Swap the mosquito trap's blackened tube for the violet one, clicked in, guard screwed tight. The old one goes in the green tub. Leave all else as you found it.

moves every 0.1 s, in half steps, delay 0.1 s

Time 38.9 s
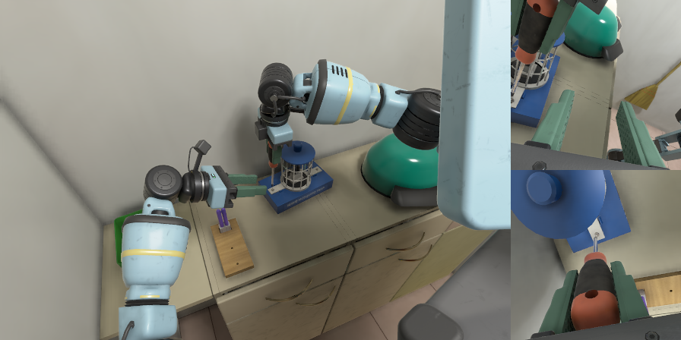C545 R504626385498599510532510406031e579586363 L496621356588536530540475412044e455621265

R502514498
R500514498
R500514500498500500500
R500512500498492500500
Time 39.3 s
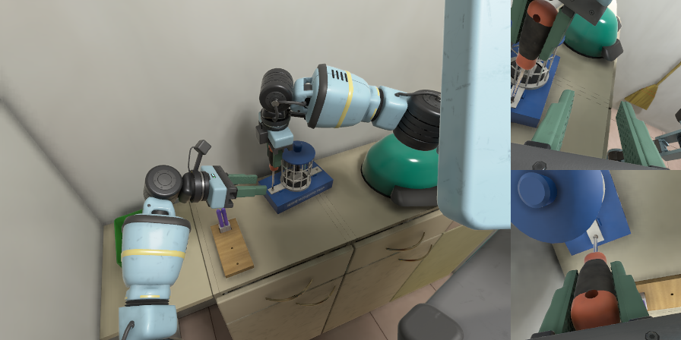C545 R505630385498600510532510406031e580588364 L496621356588536530540475412044e455621265

R500508498501456496500
R500508498503416492500
R500508500502396490500
R500506500502392490500
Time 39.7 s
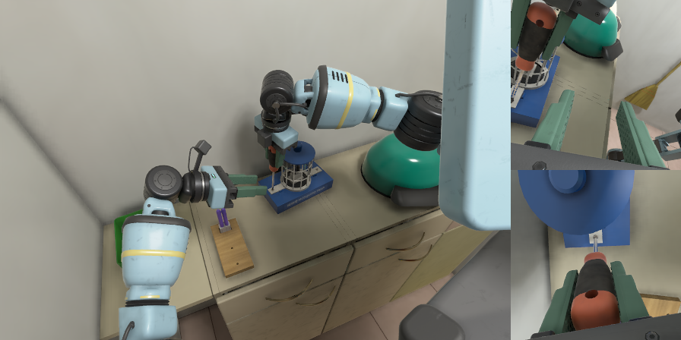C545 R505630385498599510575508435031e581588365 L496621356588536530540475412044e455621265

R500506500502392490500
R500506500502392490500
R500506500504392490500
R498506500504394490500
